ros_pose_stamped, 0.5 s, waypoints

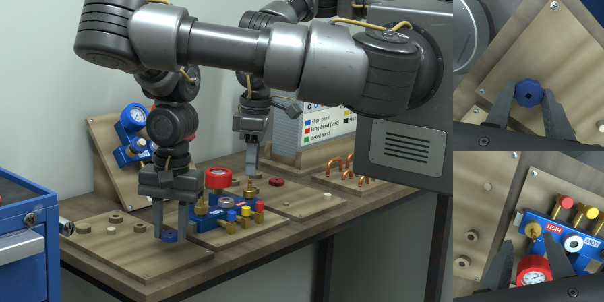R 462 -56 100, 1 0 -100, -43 90 0, 37. L 457 225 43, 0 0 -100, 94 33 0, 34. Base. Camera -340 1237 595, 53 -79 -29, -82 -57 4
right_pose: {position: {x: 0.4619, y: -0.0557, z: 0.1003}, orientation: {x: -0.220, y: 0.975, z: -0.001, w: 0.003}}
right_gripper: {position: 0.0374}
left_pose: {position: {x: 0.4568, y: 0.2255, z: 0.0435}, orientation: {x: 0.578, y: 0.816, z: -0.001, w: 0.002}}
left_gripper: {position: 0.0338}
base: {forward: 0.0000, left: 0.0000, turn_left: 0.000}

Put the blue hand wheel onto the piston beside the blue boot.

right_pose: {position: {x: 0.4877, y: -0.1621, z: 0.1121}, orientation: {x: -0.283, y: 0.959, z: 0.000, w: 0.001}}
right_gripper: {position: 0.0473}
left_pose: {position: {x: 0.4709, y: 0.1556, z: 0.0924}, orientation: {x: 0.578, y: 0.816, z: -0.001, w: 0.001}}
left_gripper: {position: 0.0259}
base: {forward: 0.0001, left: 0.0000, turn_left: 0.000}
